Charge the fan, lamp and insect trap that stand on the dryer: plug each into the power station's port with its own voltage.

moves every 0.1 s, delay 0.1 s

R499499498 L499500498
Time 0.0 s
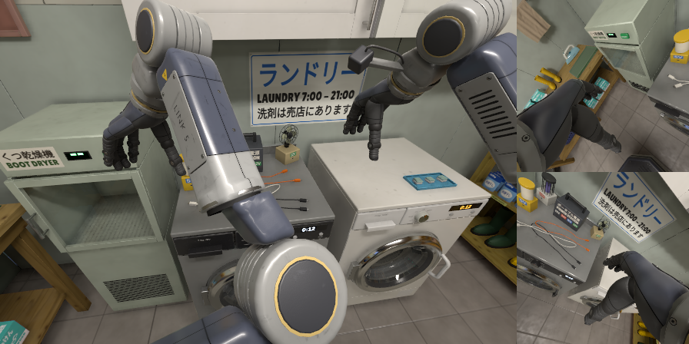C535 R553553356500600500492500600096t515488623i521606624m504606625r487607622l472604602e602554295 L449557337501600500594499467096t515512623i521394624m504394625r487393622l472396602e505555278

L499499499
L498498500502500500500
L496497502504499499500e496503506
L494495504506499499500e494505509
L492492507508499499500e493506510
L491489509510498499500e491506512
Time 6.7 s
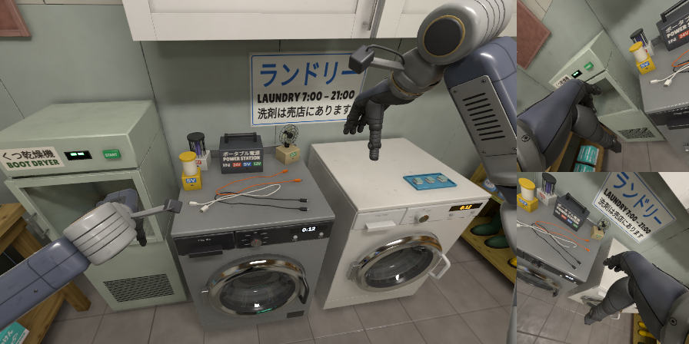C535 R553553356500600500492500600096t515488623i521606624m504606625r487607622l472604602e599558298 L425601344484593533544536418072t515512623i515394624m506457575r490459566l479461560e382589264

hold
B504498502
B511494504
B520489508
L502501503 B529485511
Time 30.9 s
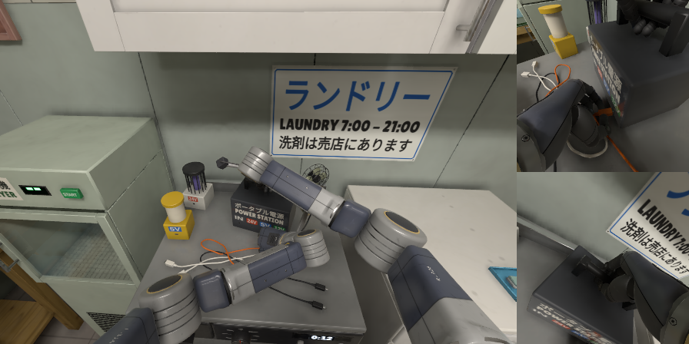C535 R502616393502599515525485596000t517551620i525554625m505543622r488546620l472557609e557583314 L512647366518585550594500465002t517466607i519444609m507454563r490457555l478458551e460605295

hold
hold
hold
L499499502500497499500
L500499503500494499500
R496514493 L502499504501492500500
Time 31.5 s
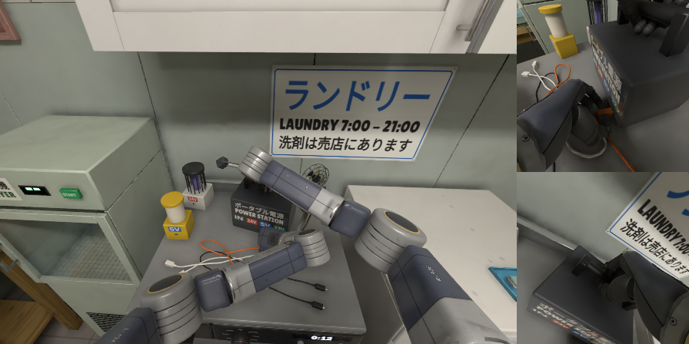C535 R502616393502599515525485596000t517551620i526554625m505543622r488546620l472558609e558583314 L512647366517585550595500469002t517466607i519444609m507454563r490457555l478458551e462604295

R496514492 L502499504501493500500
L500499503500496499500
L499499501500498499500
L498499501
hold
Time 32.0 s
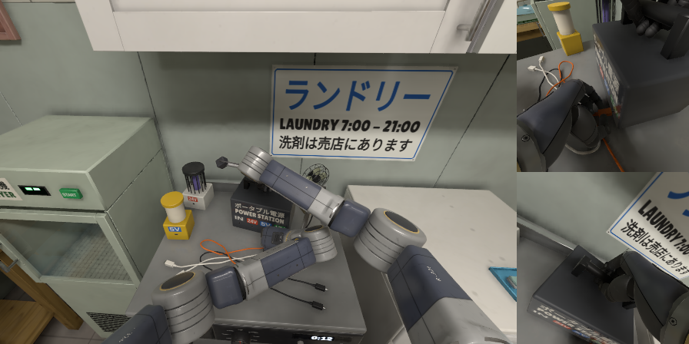C535 R502616393502599515525485596000t517552620i526554625m505544622r487547621l472559609e557583314 L513647367513584552597499476002t517466607i519444609m507454563r490457555l478458551e466602295

hold
L499499502500498500500
L500499503500496500500
L501499504501496500500
L501499505501496500500
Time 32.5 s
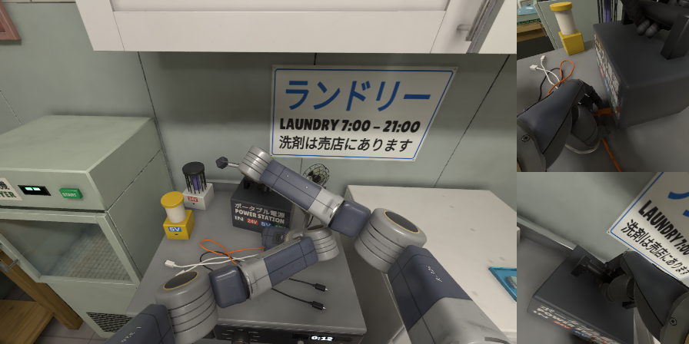C535 R502616393502599515524485596000t517552620i526554625m505544622r487548621l472559609e558583314 L514647367511585552598500479002t517466607i519444609m507454563r490457555l478458551e469601294

hold
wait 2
R499514491
hold
L498499502500499499500
L498499503500498499500
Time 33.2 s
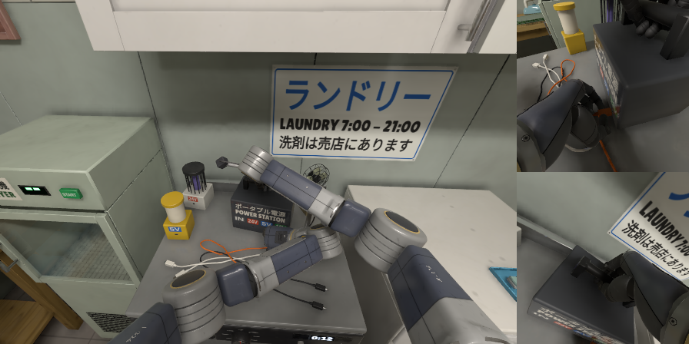C535 R501616393501599515524485596000t517552620i526554625m505544622r487549621l472560609e558583314 L515647368510584553598500481002t517466607i519444609m507454563r490457555l478458551e471600294

L499499504501497500500
L500499505501496500500
Ri494484493r501496498l501497499 L499498505501496500500
hold
hold
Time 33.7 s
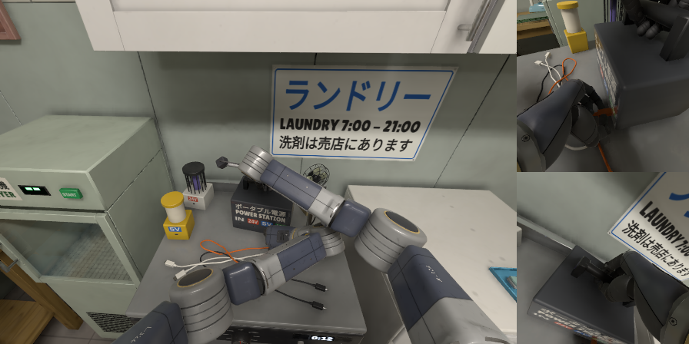C535 R501616393501599515523485596000t516553619i525555625m505545622r487550622l472562609e558583314 L515647369508584554599500486002t517466607i519444609m507454563r490457555l478458551e475597293

Ri495482492l501497499
Rt503518490
Rr501495498 L497498503
Rl501498500 L497498503500498500500t506481489i504517488
L498498504
